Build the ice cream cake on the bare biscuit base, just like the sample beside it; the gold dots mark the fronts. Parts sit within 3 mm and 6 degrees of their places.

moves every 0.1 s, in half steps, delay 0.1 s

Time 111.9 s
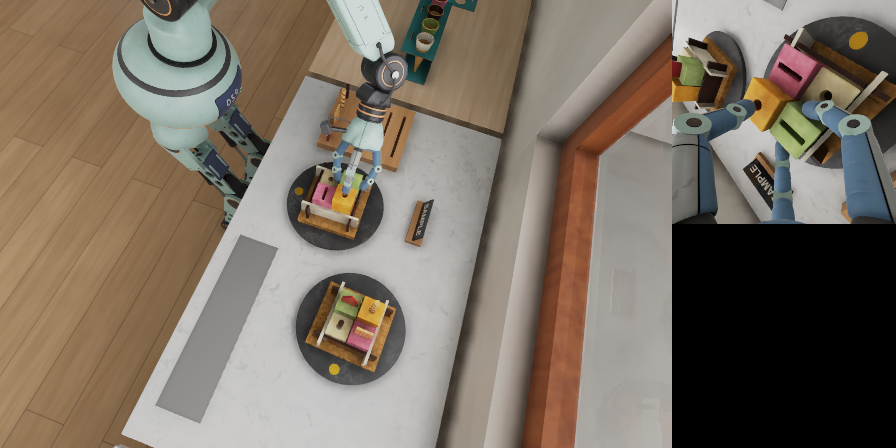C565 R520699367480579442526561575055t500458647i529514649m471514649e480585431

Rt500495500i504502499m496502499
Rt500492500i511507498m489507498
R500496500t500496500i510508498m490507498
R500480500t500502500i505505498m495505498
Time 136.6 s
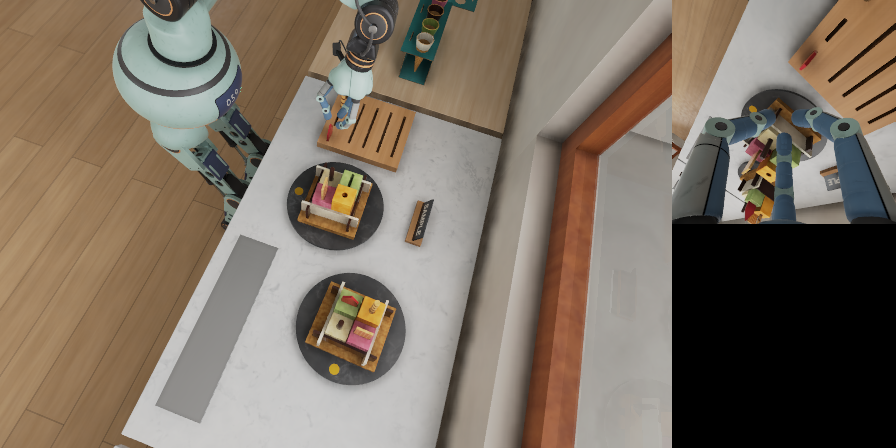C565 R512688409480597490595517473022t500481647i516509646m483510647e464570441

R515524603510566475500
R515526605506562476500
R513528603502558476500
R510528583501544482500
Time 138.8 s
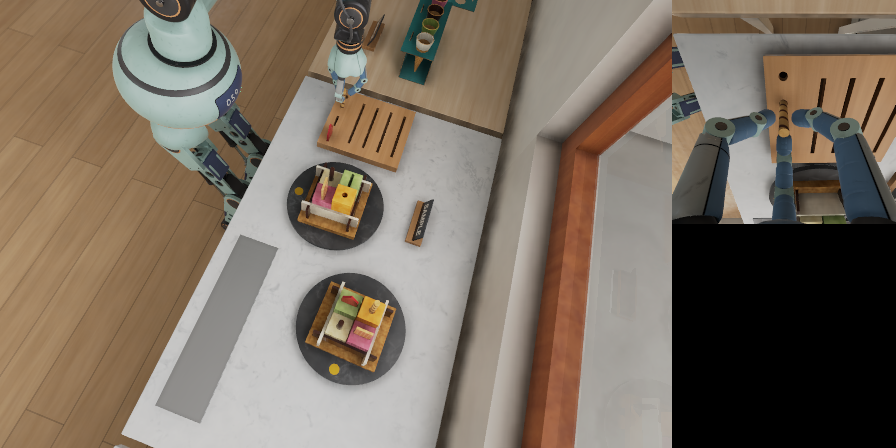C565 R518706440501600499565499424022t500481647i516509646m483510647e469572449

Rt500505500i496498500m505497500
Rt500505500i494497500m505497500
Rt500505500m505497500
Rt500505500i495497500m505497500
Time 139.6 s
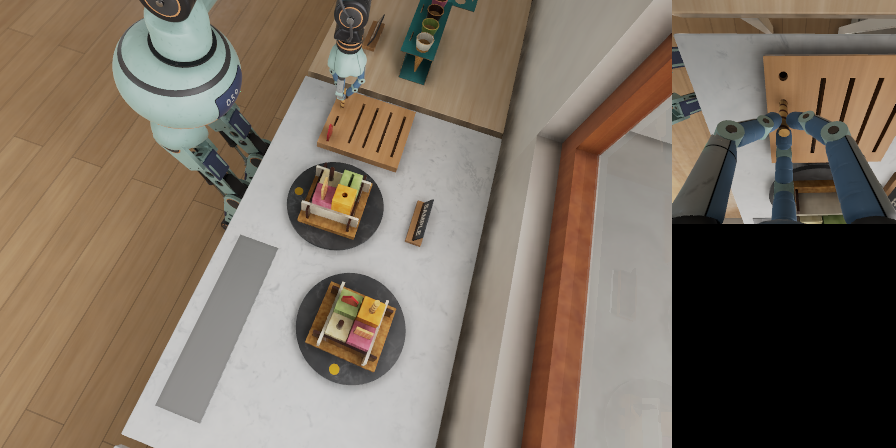C565 R518706440501600499565499424006t500488646i510505647m490505647e469571449

R500496500i490495494
R500490500
R500482500
R500472500
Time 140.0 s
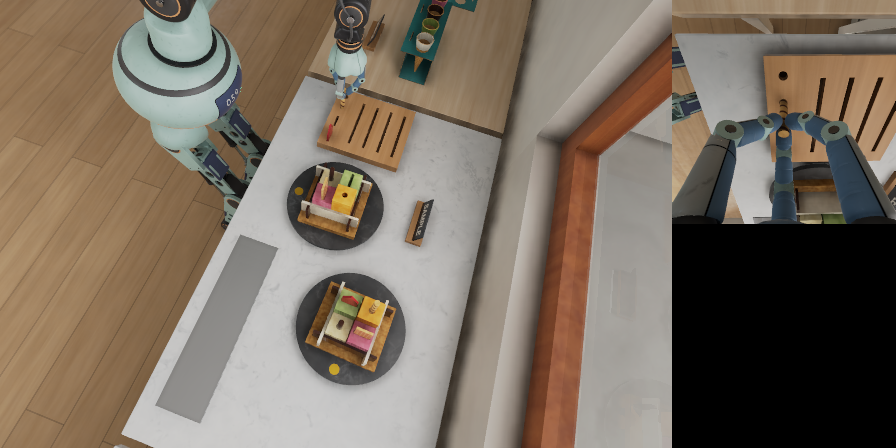C565 R518705440501600499565499424005t500489646i509505646m491505646e468571449

R500464500
R500462500
R500470502
R500486502
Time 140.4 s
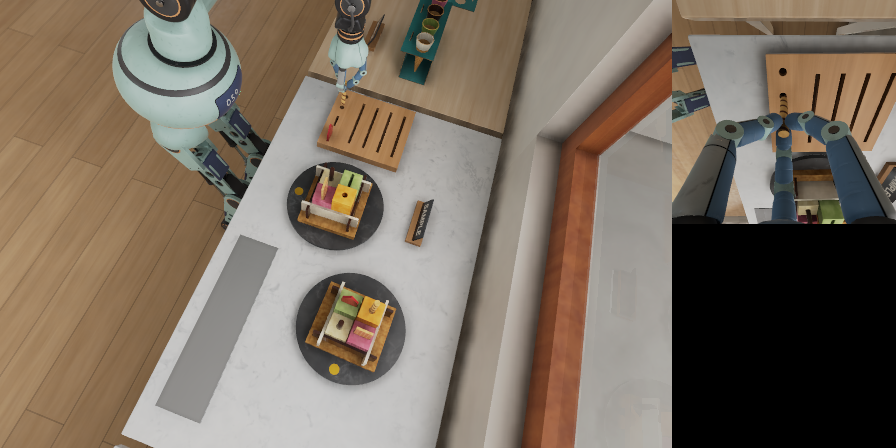C565 R518698440501600499565498424005t500489646i509505646m491505646e463568450

R500496500
hold
hold
R499486482500502498500
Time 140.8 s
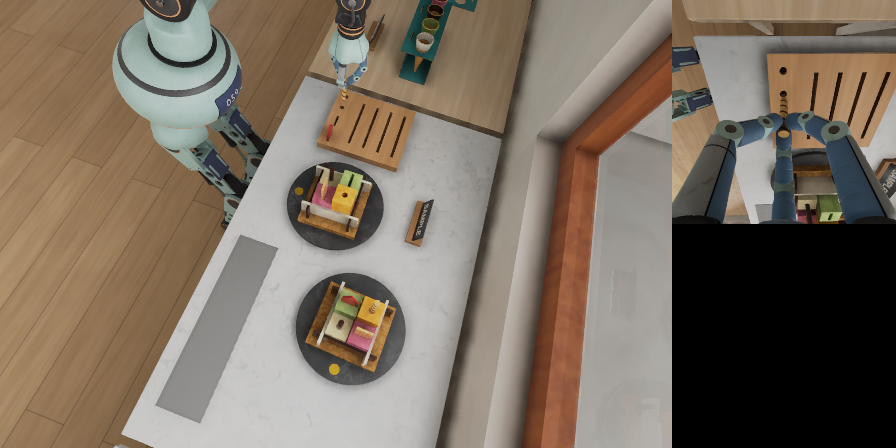C565 R518696440501600499565499424005t500489646i509505646m491505646e461567450

R499472462500504496500
R494462435498510494500
R494460413495514490500
R493460399493518487500
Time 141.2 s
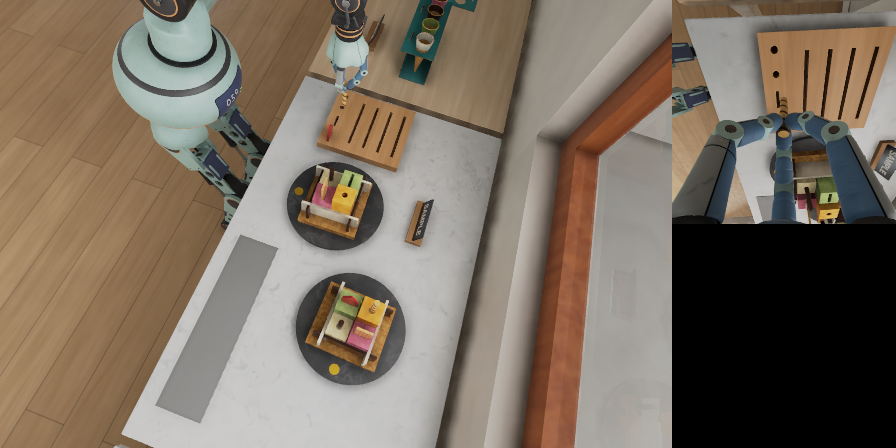C565 R517688426506600498560494420005t500489646i509505646m491505646e455564448

R491462395491520485500
R491466395491520485500
R491470393491522485500
R493472391489522485500
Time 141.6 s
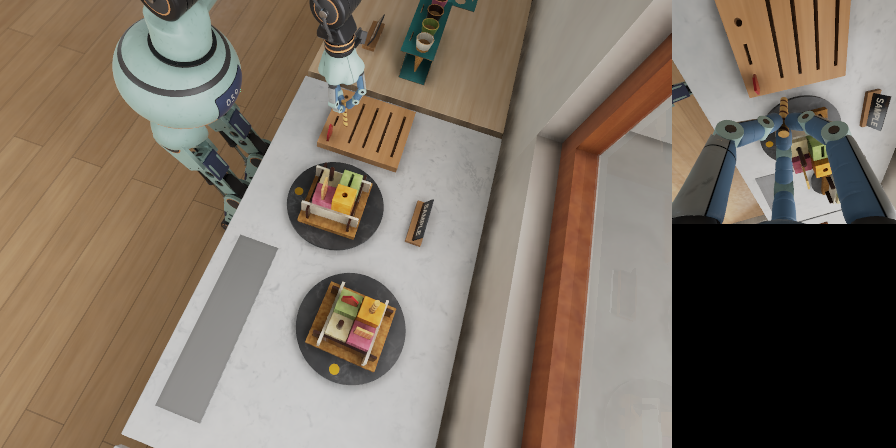C565 R515681406515598491548485413005t500489646i509505646m491505646e450563446

R493474391487522485500
R493478391487522485500
R491480393487522487500
R493484395487524487500
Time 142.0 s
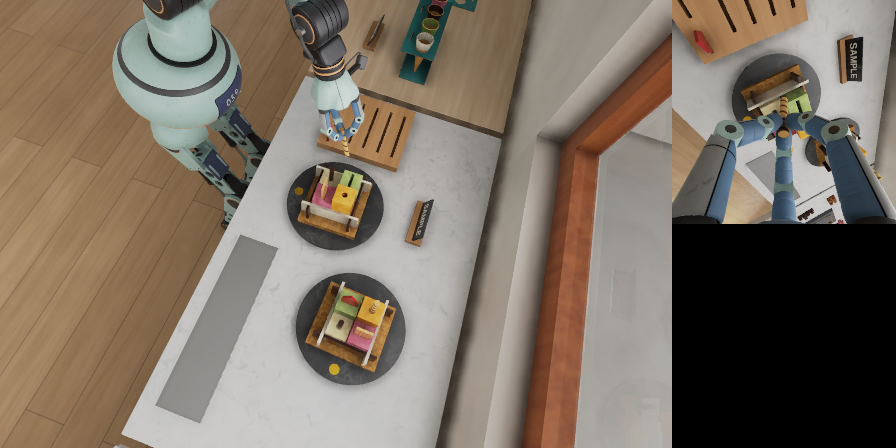C565 R513676382524595480530473409005t500489646i509505646m491505646e448563442

R495492403487522487500
R495508433489514491500
R497520464492508495500
R499516486
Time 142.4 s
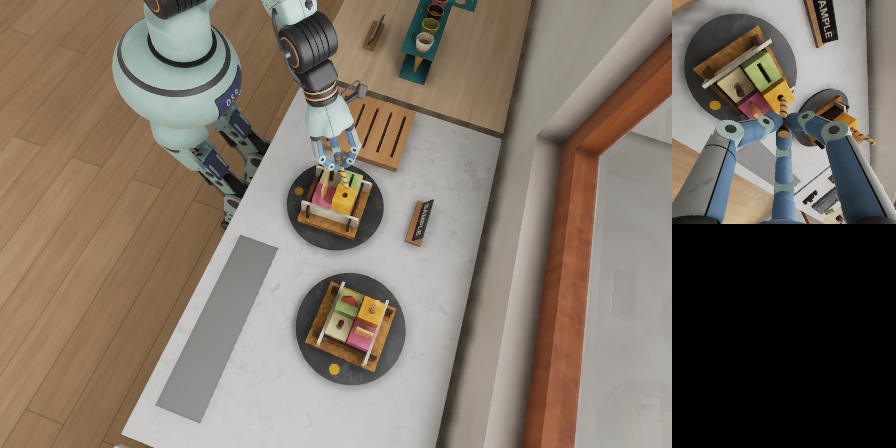C565 R512676363528591469515464408005t500489646i509505646m491505646e450565435

hold
hold
hold
R502508502
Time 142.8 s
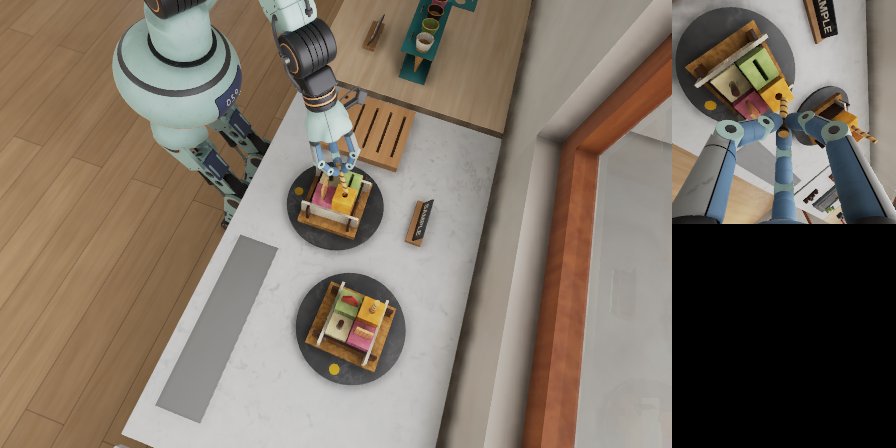C565 R512677363527591468515463408005t500489646i509505646m491505646e450565434

R502516502500502500500
R500514502
R498510504
R498508502502500502500
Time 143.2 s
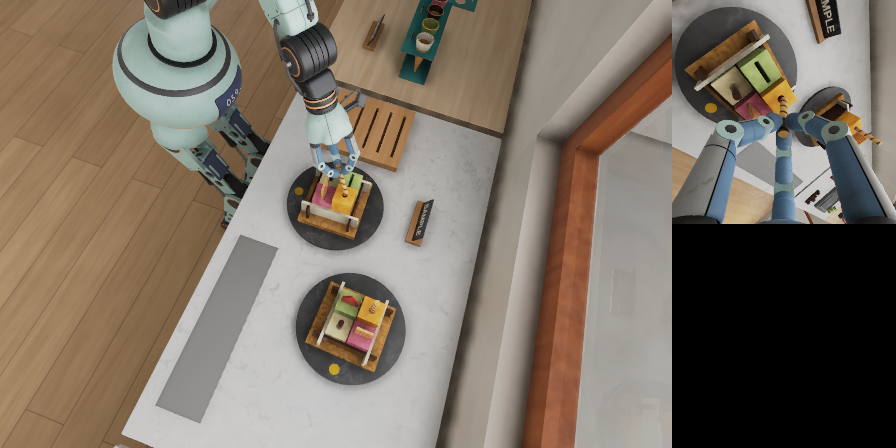C565 R512679363527591468514463408005t500489646i509505646m491505646e451566434

R500506498506500504500
R511504487517500515500
R519500479528500526500
R515498483521500519500
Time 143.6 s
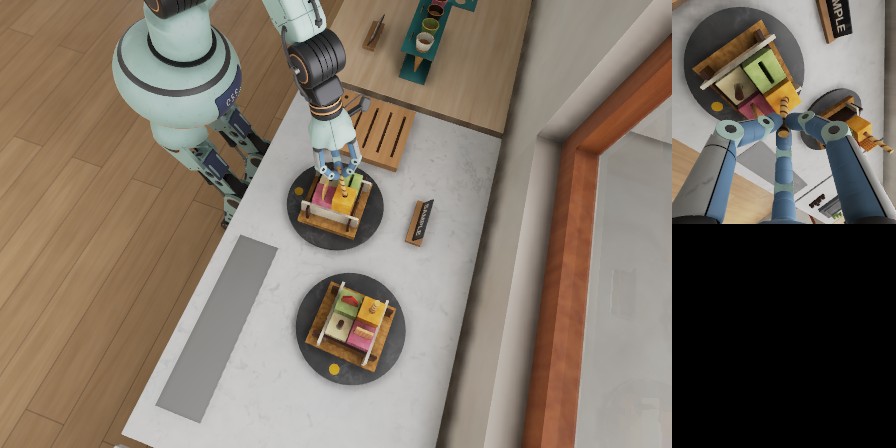C565 R513680362520595477517473405005t500489646i509505646m491505646e454568431

hold
hold
hold
R509502493511500511500
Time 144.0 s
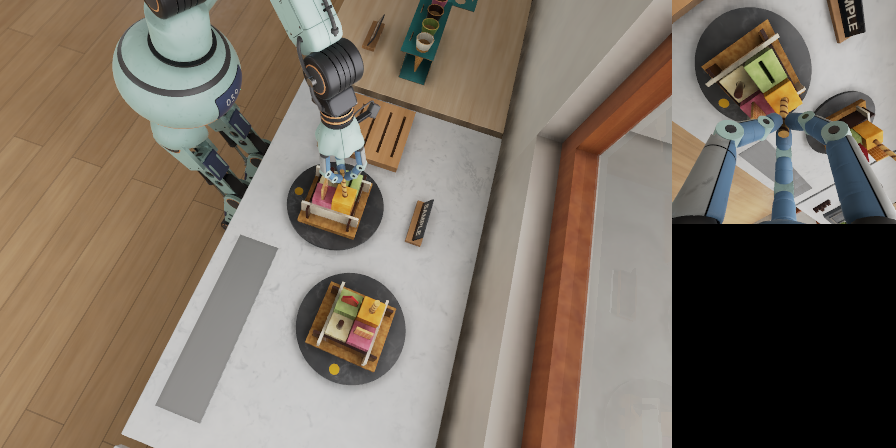C565 R514680361514597483518480404005t500489646i509505646m491505646e457571427

R515504485523500520500t500508496i491494495
R515510485521500519500
R511510489515500513500
R506508496508500507500
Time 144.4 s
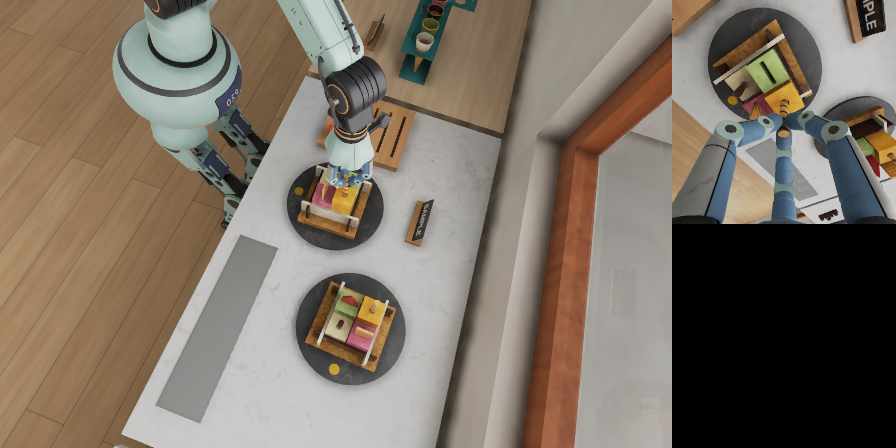C565 R516681359502600496519495402005t500489646i509505646m491505646e463577420

R502506498504500502500
R502504500
hold
hold
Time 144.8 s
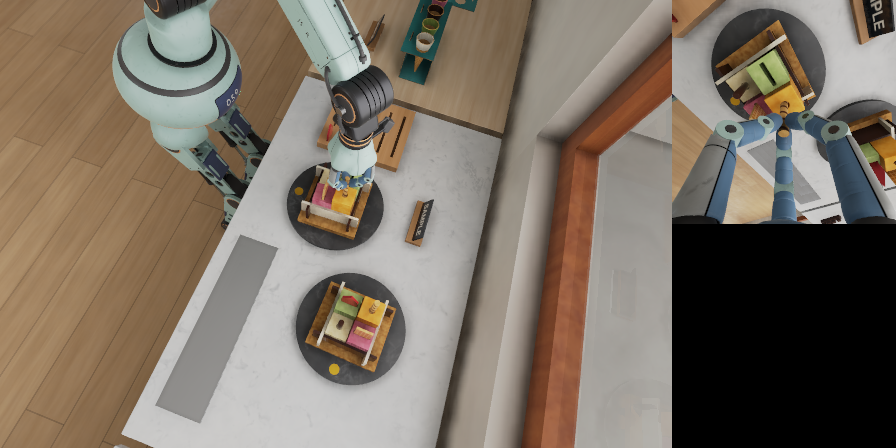C565 R516683358500600499519499402005t500489646i509505646m491505646e465580417

hold
hold
Rt500504498i495497497m505497497
Rt500501500i499500500m501500500
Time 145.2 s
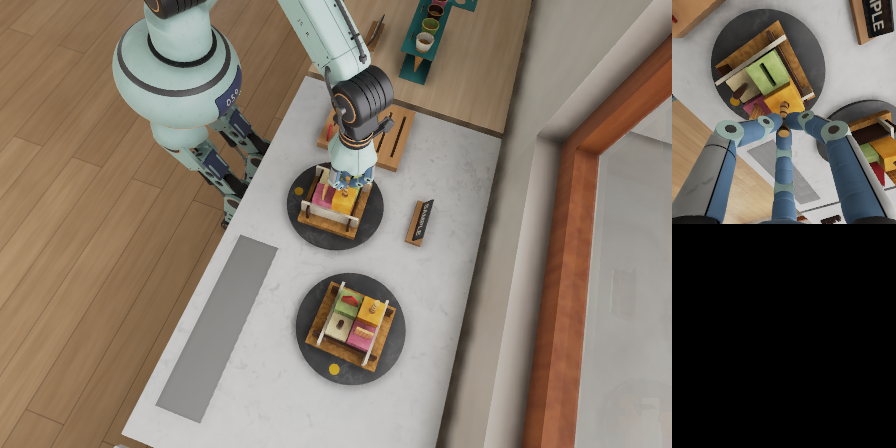C565 R516683358501600499520499402005t500489646i509505646m491505646e465580417

Rt500498500i502501500m498501500
Rt500496500i504502500m497502500
Rt500493499i506504499m493504499
Rt500493500i506504500
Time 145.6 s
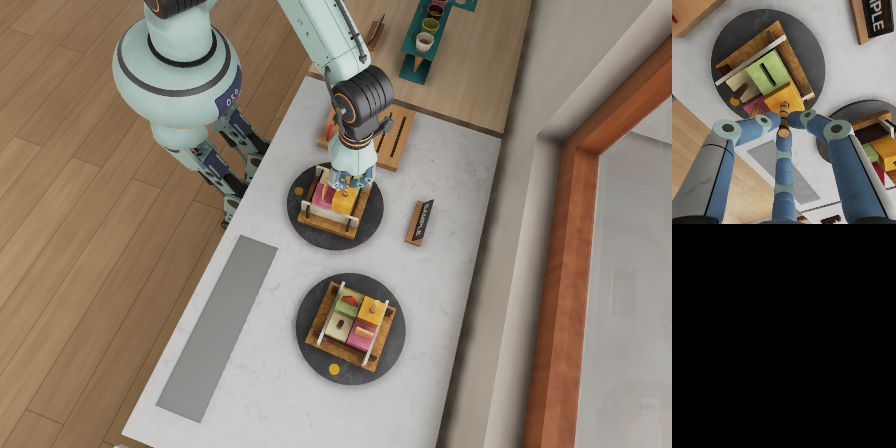C565 R516683358501600499520499402011t500486646i512506646m489507647e465580417

Rt500496500i504503500
Rt500499501m498501501
hold
hold
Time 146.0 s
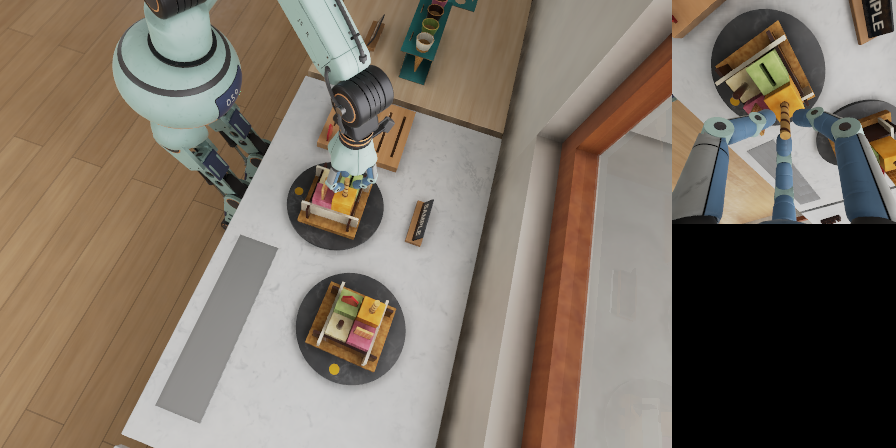C565 R516683358501600499519499402022t500481646i517509646m483510646e465580417

hold
R500498500
R500486500
R500466500
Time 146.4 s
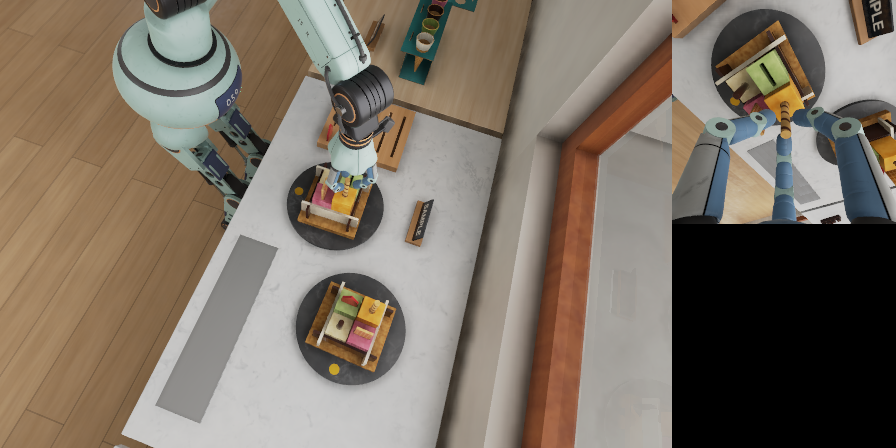C565 R517681358501600499520499402022t500481647i517510646m483510647e465580418

R500458506502492502500
R497468518506478506500
R496484534507460511500
R495500548511442515500
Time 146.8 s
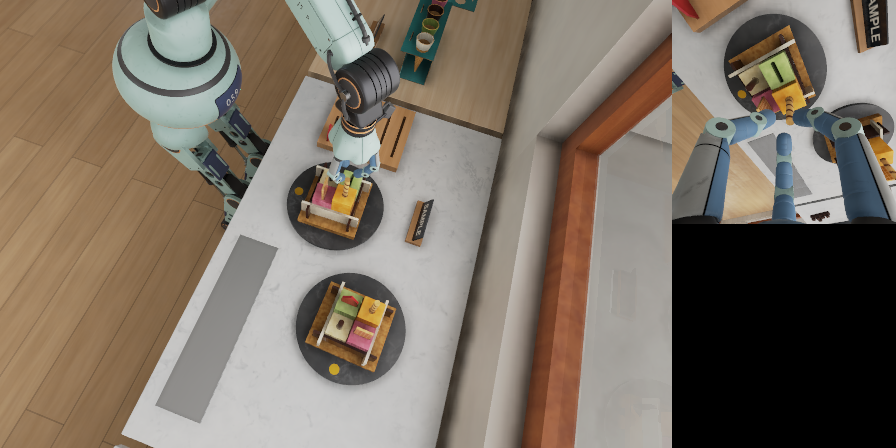C565 R516675361498600501531502405022t500481647i517510646m483510647e464578419

R494510558511432519500
R494516564510428523500
R493520566506428524500
R493522566502428524500
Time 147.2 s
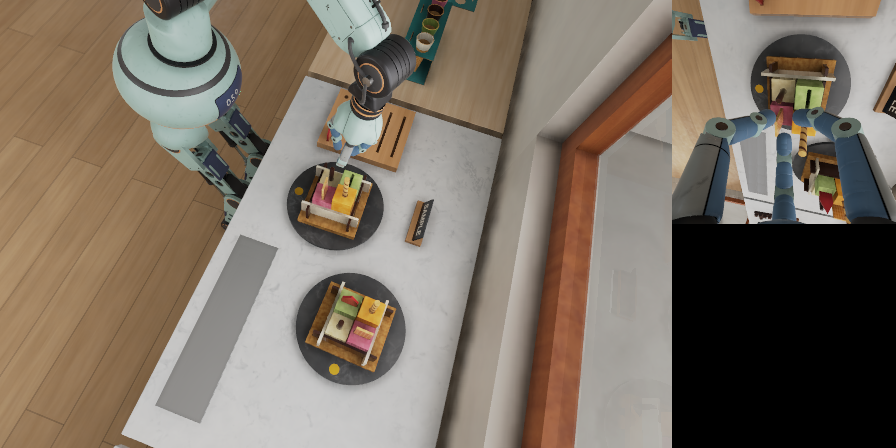C565 R514677374481598503572516433022t500481647i517510646m483510647e467578423

R491522566500428524500
R491524568498428524500
R491528570494428524500
R489528569490428521500
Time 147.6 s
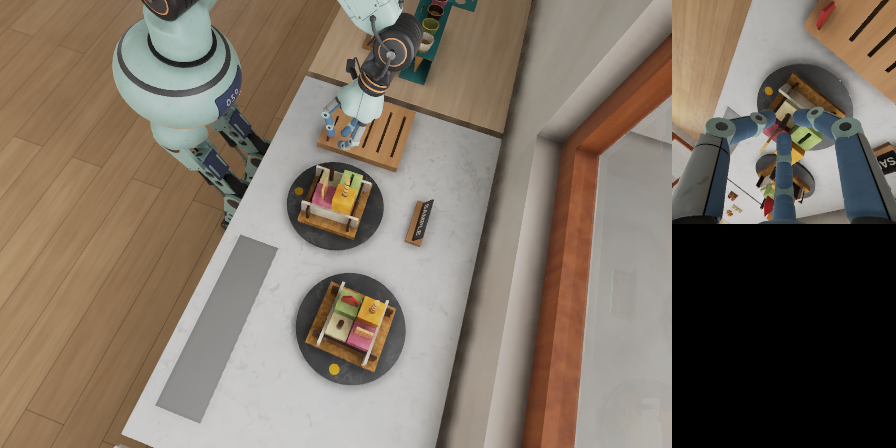C565 R512682388466593488593531479022t500481647i517510646m483510647e470577432

R489530571487430519500
R489534573485430519500
R489538573485432515500
R487544573483434513500
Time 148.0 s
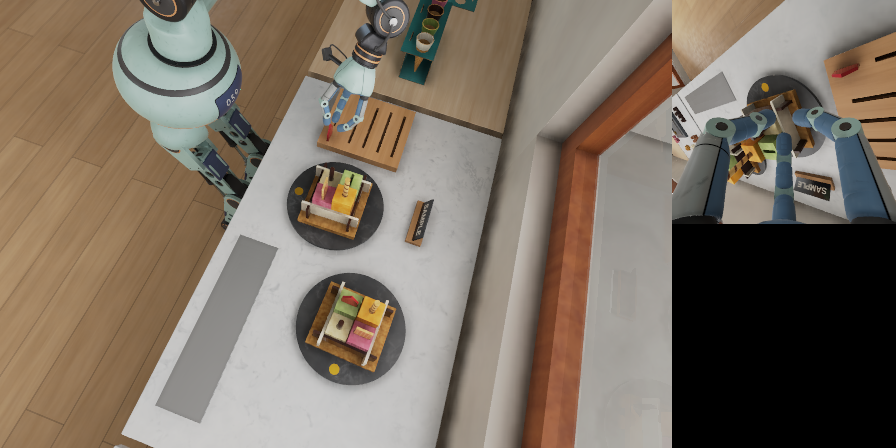C565 R510689403467585459586545525022t500481647i517510646m483510647e472574443

R485544565485448509500
R490542551492466505500
R494530530496482502500
R497514512
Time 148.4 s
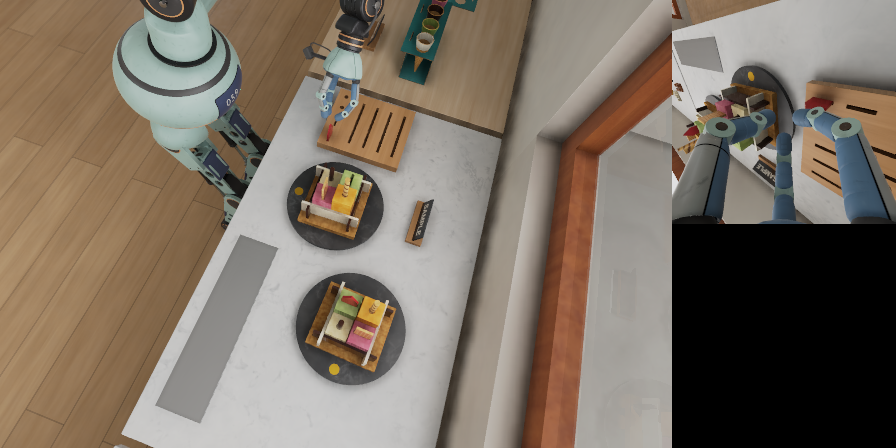C565 R509698415479579442570554547022t500481647i517510646m483510647e475575453

hold
hold
hold
R502512498
R500528498
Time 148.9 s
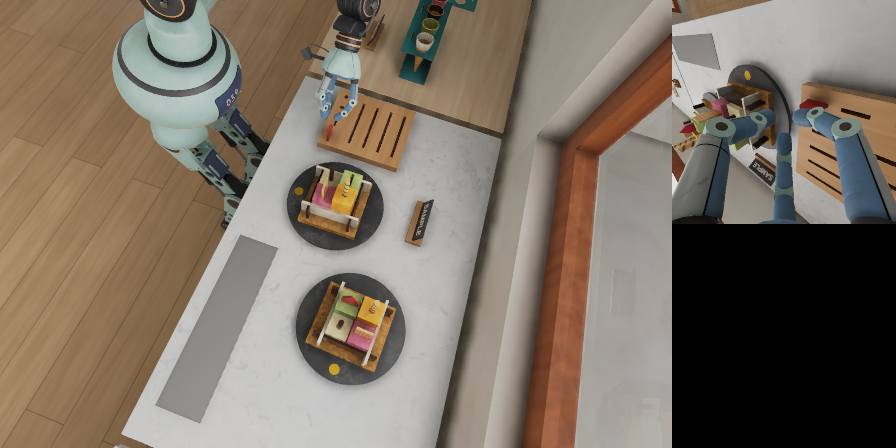C565 R509699416480579442570553548022t500481647i517510646m483510647e476576453

R500540498
R500544500
R500544500
R500538500
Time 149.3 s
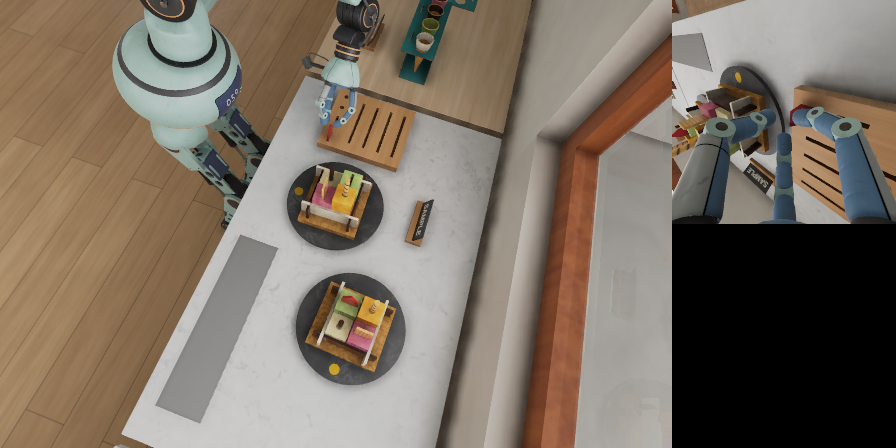C565 R509708416480579442569554548022t500481647i517510646m483510647e483582453

R500528500
R500516500
R498508502
hold
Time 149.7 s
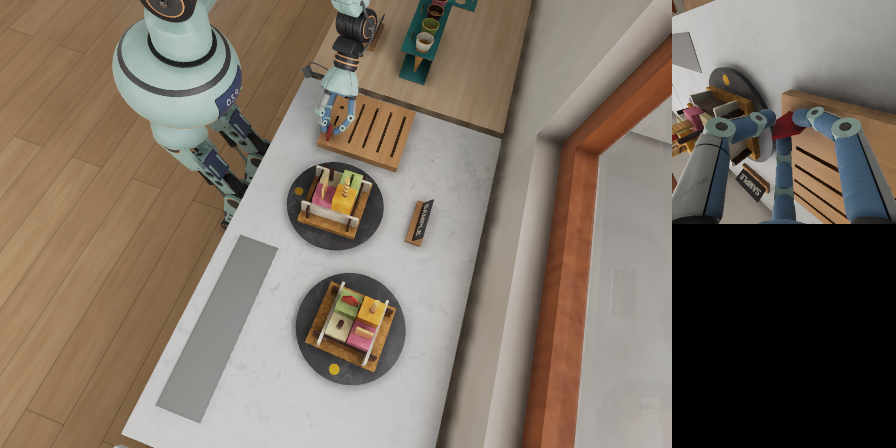C565 R509713416480579442569554548022t500481647i517510646m483510647e485584453

R500500500
hold
Rt500505500i496498501m505497500
hold
Rt500506500i496498500m505497500
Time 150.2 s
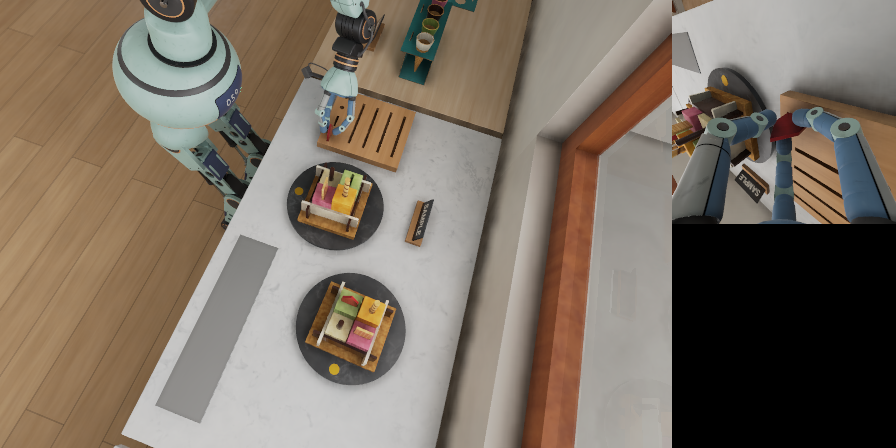C565 R508713416480579442570553548018t500484647i516509647m485509647e486585453

Rt500505500i494497500m505497500
Rt500505500m505497500
Rt500506500i495497500m503498500
Rt500500499i494497499m501499499
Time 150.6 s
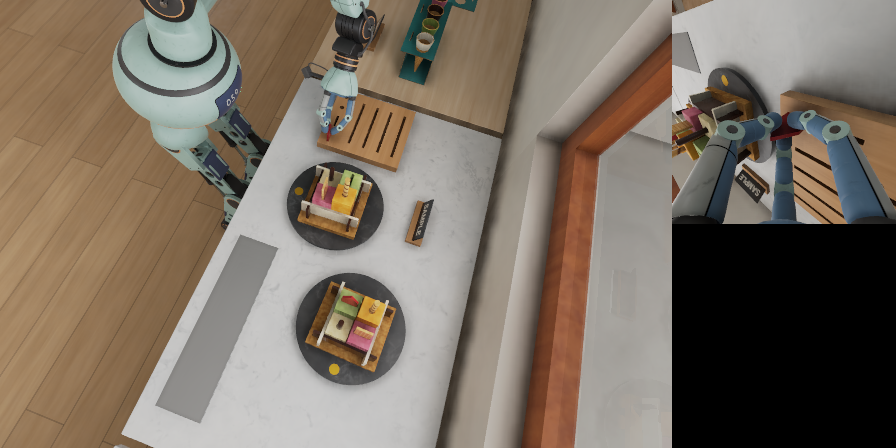C565 R509713416480579442570553548008t500489647i511506648m489506648e486584453

Rt500499499i494496499
Rt500504498i497499498m506497497
Rt500508497i493497495m511494495
Rt500511496i490495493m514492493
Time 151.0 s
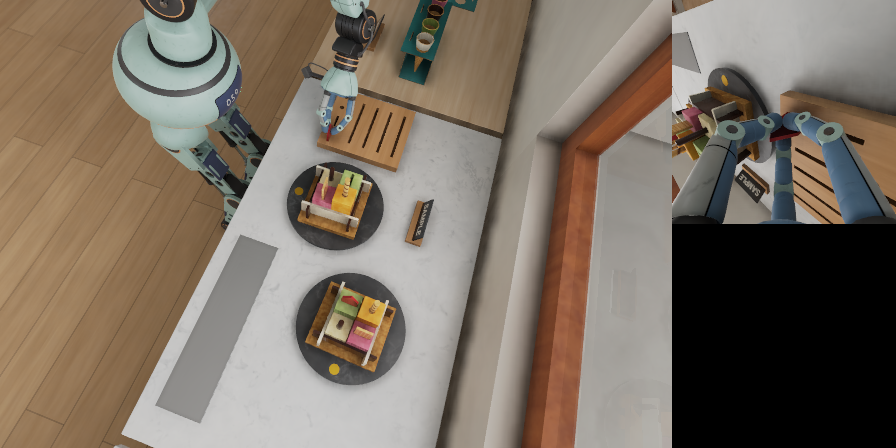C565 R508713416480579442570553548004t500491646i508503647m489506648e486584453

Rt500510496i489494493m515491492
Ri490495494
R500494500m514491492
R500488500t500509495
R500478500
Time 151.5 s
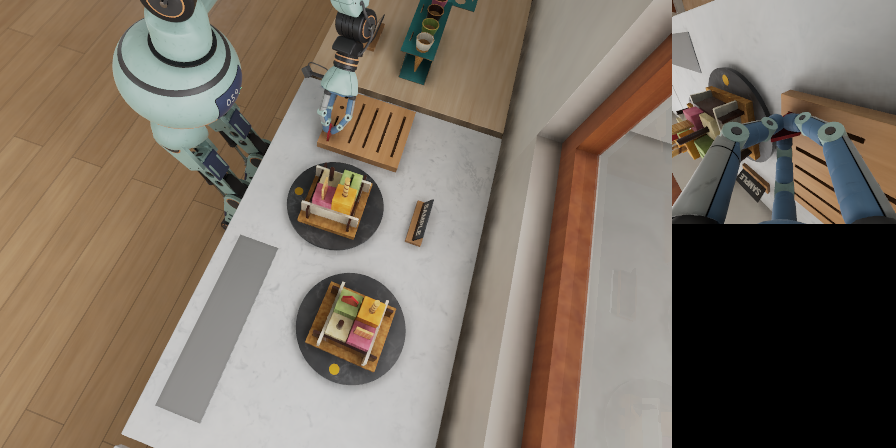C565 R509712416480579442570553548002t500493647i507503646m490507648e485584453

R500468500
R500462500
R500462500
R500476500i490496495
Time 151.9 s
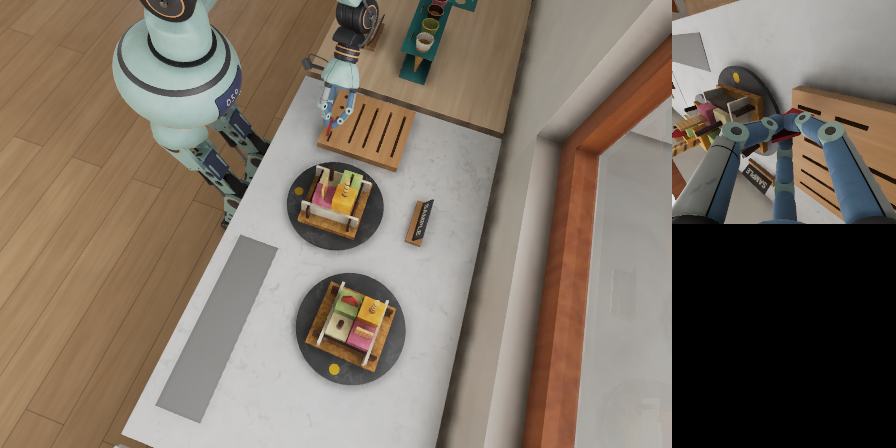C565 R509704416480579442570553548001t500493646i507503646m490507648e479579453

hold
R500500500
hold
R500498498
R505486484500500502500i490497494m514489491
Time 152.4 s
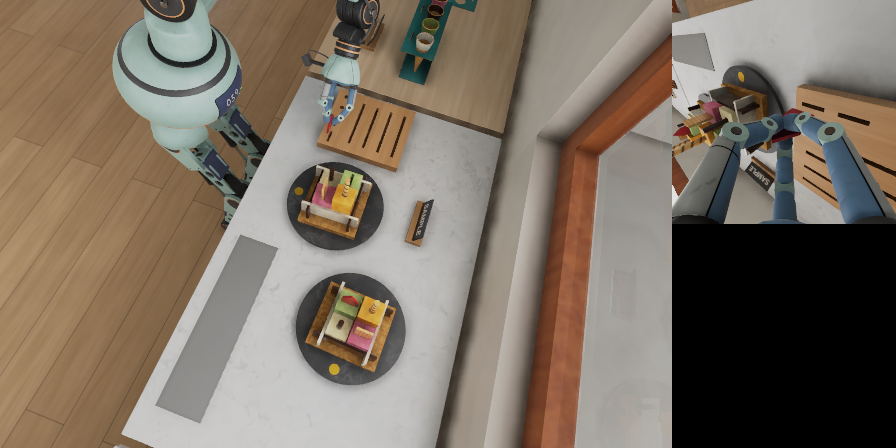C565 R508703416480579442570553548001t500493646i507503646m490507648e478578453

R510472467502500504500
R518460441506500506500
R526454420509500509500
R531452406511502511500
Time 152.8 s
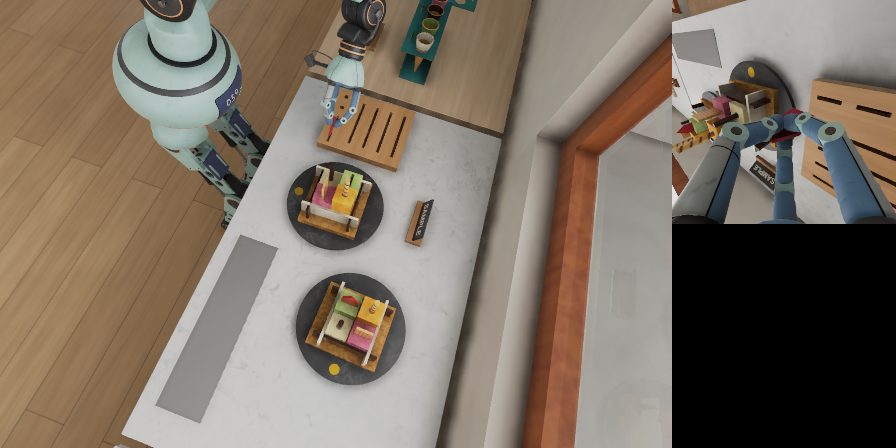C565 R511698409477579443568554549001t500493646i507503646m490507648e476576450

R531456402511502513500i490498495
R531462400511500513500
R531466400513500513500
R531472404513500515500
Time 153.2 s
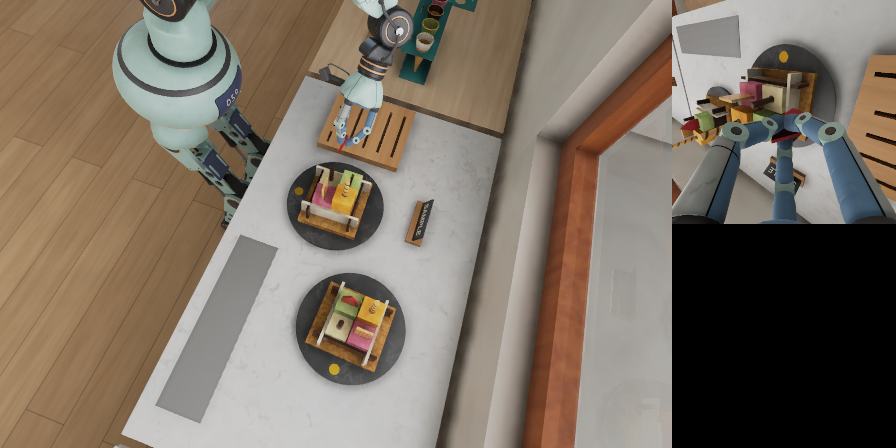C565 R517687385468582453563555554001t500493646i506503646m490507648e476580437

R528482412511500513500
R520502439507500509500
R510518469502500504500
R503516488500500502500
